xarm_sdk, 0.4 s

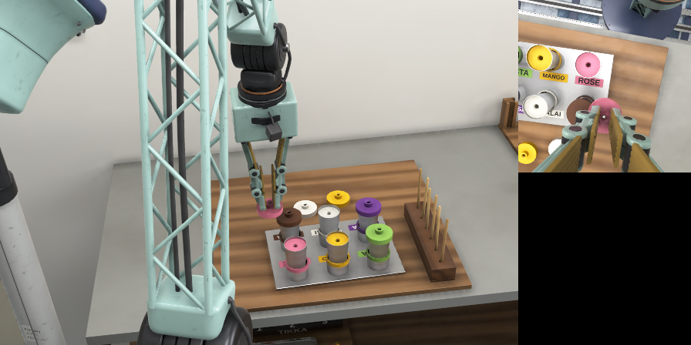R 513 26 175, 2 2 -100, -38 93 1, 15. Base. Camera -603 -329 1047, 78 26 -57, 27 -96 -7
arm.set_servo_cartesian([513.3, 26.0, 174.9, 179.4, 1.3, -157.9])
arm.set_gripper_position(73)
base.move(0.0, 0.0, 0.0)

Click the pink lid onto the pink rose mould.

arm.set_servo_cartesian([473.4, -29.9, 171.1, 180.0, 0.1, -158.0])
arm.set_gripper_position(60)
base.move(0.0, -0.2, 0.0)
